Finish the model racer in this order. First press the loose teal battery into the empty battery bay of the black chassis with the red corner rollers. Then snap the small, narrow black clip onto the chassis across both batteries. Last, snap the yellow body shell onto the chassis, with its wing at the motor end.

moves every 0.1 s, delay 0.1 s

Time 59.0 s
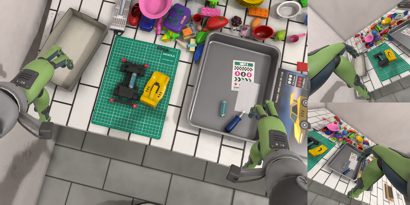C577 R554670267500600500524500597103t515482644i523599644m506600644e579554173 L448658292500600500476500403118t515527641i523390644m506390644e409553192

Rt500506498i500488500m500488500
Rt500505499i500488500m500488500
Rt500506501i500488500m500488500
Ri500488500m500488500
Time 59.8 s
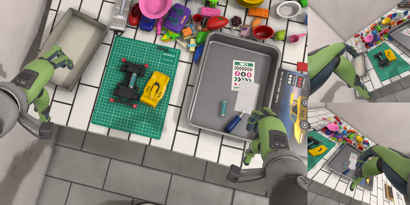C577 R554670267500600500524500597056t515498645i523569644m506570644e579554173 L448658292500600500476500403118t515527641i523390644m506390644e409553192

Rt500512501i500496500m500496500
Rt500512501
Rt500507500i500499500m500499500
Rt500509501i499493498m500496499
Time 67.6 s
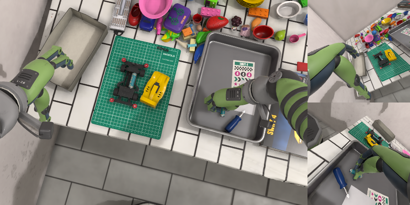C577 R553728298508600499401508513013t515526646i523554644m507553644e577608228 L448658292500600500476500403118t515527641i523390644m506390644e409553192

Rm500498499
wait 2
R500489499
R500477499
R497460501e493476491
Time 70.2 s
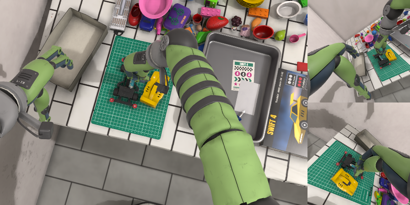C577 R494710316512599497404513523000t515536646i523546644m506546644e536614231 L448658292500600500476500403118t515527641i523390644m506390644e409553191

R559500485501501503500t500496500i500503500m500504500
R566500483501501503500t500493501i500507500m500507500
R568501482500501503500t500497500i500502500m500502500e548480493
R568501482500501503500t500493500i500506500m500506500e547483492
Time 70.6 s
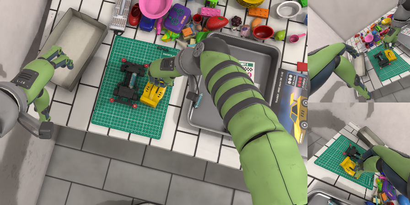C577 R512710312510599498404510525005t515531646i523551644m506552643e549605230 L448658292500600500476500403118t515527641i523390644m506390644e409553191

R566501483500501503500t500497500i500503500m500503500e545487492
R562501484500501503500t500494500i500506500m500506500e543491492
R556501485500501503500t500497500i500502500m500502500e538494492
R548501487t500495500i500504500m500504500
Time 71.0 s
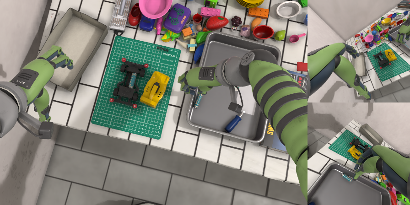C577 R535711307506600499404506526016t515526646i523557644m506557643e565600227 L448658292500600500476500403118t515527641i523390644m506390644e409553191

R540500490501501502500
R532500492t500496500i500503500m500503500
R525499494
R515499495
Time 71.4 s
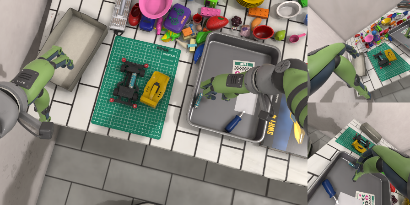C577 R549711303504600499404504527025t515522647i523561644m506561643e576598224 L448658292500600500476500403118t515527641i523390644m506390644e409553191

hold
hold
hold
hold
hold
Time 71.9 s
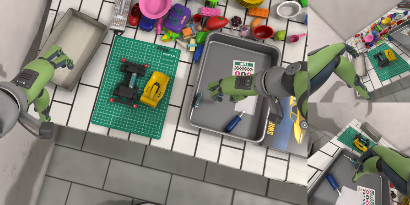C577 R553711302504600499404504527027t515520647i523562644m506562643e578598223 L448658292500600500476500403118t515527641i523390644m506390644e409553191

hold
Rt501500500i500502500
Rt522511500i502519503m500508504
Rt552535488i503548500m500539509
Rt561561468i503577484m499572502
Rt538576450i502577468m498587482
Rt503566451i500549471m498564474
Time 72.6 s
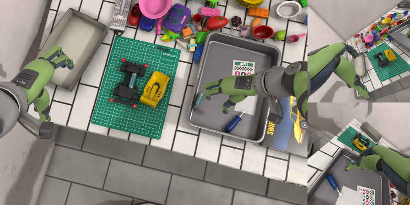C577 R553711302504600499404504527039t566552636i526610644m506601653e578598223 L448658292500600500476500403118t515527641i523390644m506390644e409553191

Rt486540469m498533479
Rt490516487i500506494m499511491
Rt492503501i501497504m500488509
Rt492492512i503487512m500424523
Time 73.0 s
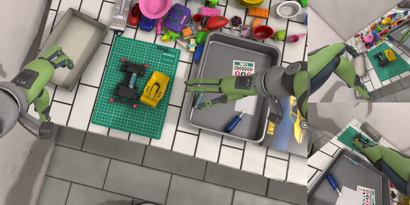C577 R553711302504600499404504527030t570618587i527659615m504666627e578598223 L448658292500600500476500403118t515527641i523390644m506390644e409553191

Rt483484519i503470523m501372486
Rt473478517i502466522m501386433
Rt473483509i500477514m501443420
Rt483486503i500488506
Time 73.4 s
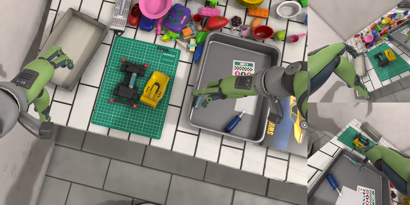C577 R553711302504600499404504527000t553606605i530633637m505539617e578598223 L448658292500600500476500403118t515527641i523390644m506390644e409553191

Ri501493503
Rt496489495i501495502m500500496
R500501500t498492498
R500509501500500501500t499496500i500499501
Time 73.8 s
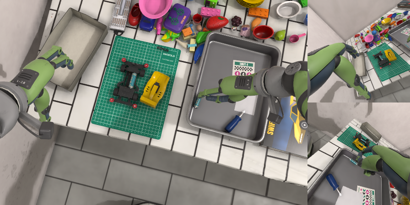C577 R553711302504600499404504527000t536595608i529620643m505530568e578598223 L448658292500600500476500403118t515527641i523390644m506390644e409553191

R500518502500500502500
R501525502
R501525502501500502500
R501520502501500502500
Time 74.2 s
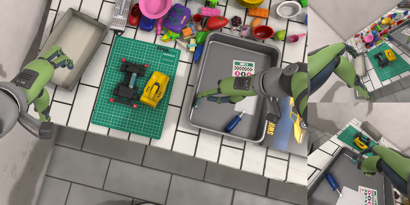C577 R553716302502600499404502527000t535592608i529619644m505530567e579602225 L448658292500600500476500403118t515527641i523390644m506390644e409553191

R501515501501500502500
R501508501
hold
R500500500
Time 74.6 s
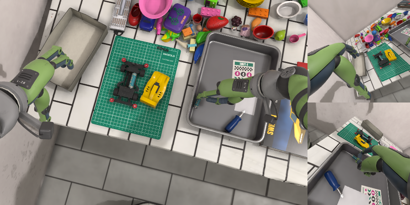C577 R553722303500600500404500527000t535591609i529619644m505530567e581607227 L448658292500600500476500403118t515527641i523390644m506390644e409553191

hold
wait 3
R500502499
R500505499
R500506499
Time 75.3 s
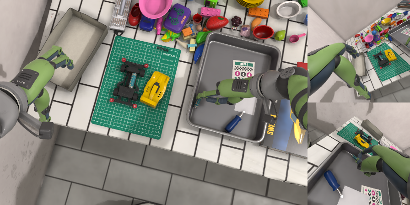C577 R553723303500600500404500527000t535591609i529619644m505530567e581607227 L448658292500600500476500403118t515527641i523390644m506390644e409553191

R500506499
R500504499
R500503499
R502501499
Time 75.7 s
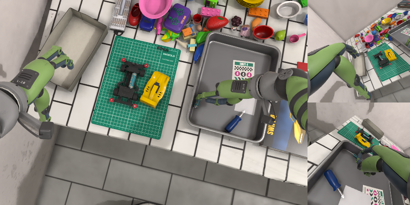C577 R553725303500600500404500527000t535591609i529619644m505530567e581609227 L448658292500600500476500403118t515527641i523390644m506390644e409553191

R503500498
R505499497
R506499496
R507499496i500498500
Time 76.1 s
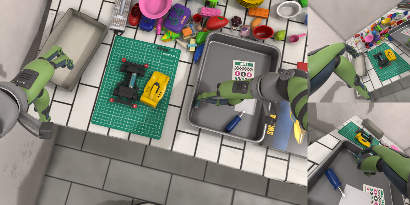C577 R554725303500600500404500527000t535591609i529620643m505530567e582609227 L448658292500600500476500403118t515527641i523390644m506390644e409553191

R508499496
R508498496
R508496496
R506494497
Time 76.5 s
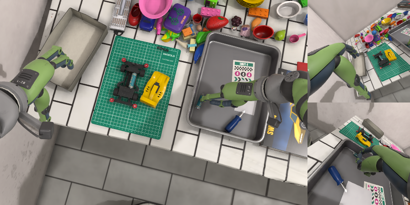C577 R556725302500600500404500527000t535591609i529618643m505530567e583608226 L448658292500600500476500403118t515527641i523390644m506390644e409553191

R504492498
Ri500501500
hold
hold
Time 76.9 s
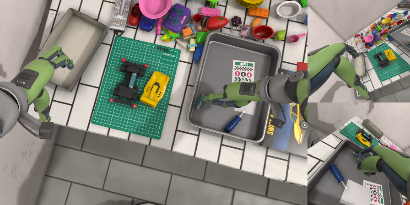C577 R558723301500600500404500527000t535591609i529619643m505530567e584607226 L448658292500600500476500403118t515527641i523390644m506390644e409553191

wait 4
R496499500e494500502
R491499501
R487501503
R488504504
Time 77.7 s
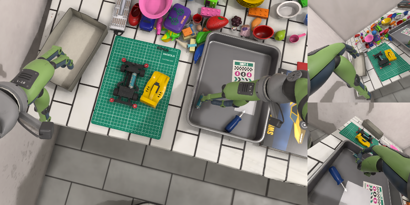C577 R556723302500600500404500527000t535591609i529619643m505530567e583606226 L448658292500600500476500403118t515527641i523390644m506390644e409553191

R492506503
R495507501
R498505500
R500504499
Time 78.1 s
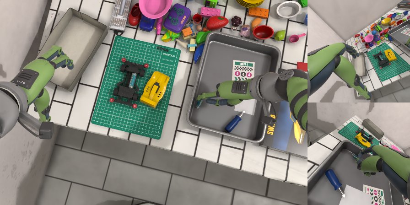C577 R553725303500600500404500527000t535591609i529619643m505530567e581608227 L448658292500600500476500403118t515527641i523390644m506390644e409553191

R503501499
R506499497
R508497496
R509496495i500499501
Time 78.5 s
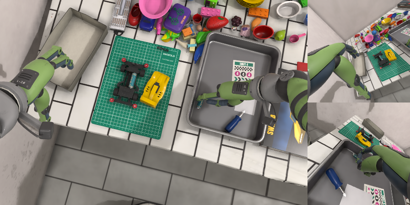C577 R554726302500600500404500527000t535591609i530620643m505530567e582609227 L448658292500600500476500403118t515527641i523390644m506390644e409553191

R509497495
R510497495i500499500
R509497496
R508495497
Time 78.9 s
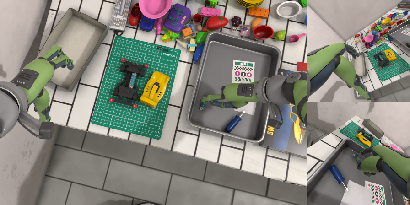C577 R557725301500600500404500527000t535591609i529619644m505530567e584608226 L448658292500600500476500403118t515527641i523390644m506390644e409553191

R503494498
R499494500
R493496502
R490499504
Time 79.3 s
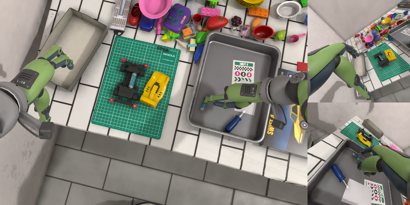C577 R558724301500600500404500527000t535591609i529619643m505530567e584606225 L448658292500600500476500403118t515527641i523390644m506390644e409553191

R489504504
R490507503
R493509502
R496508501
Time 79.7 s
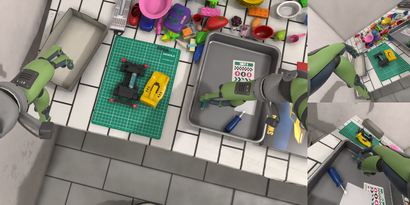C577 R555725302500600500404500527000t535591609i529619643m505530567e582608227 L448658292500600500476500403118t515527641i523390644m506390644e409553191

R501507499
R505505497
R509502495
R511500495
